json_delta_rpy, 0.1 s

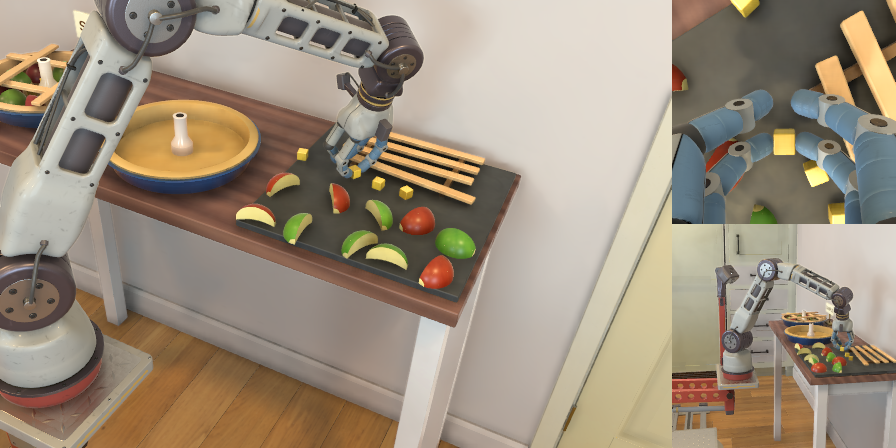R 797 -296 51, 15 27 -95, 89 -46 1, 12, tips 19 -15 145, 18 13 145, -18 16 146, -18 -16 146. Base. Camera -177 -669 683, 75 30 -60, 42 -91 7

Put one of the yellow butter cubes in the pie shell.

{"arm": {"position": {"x": 0.2, "y": -0.2, "z": 9.5}}}
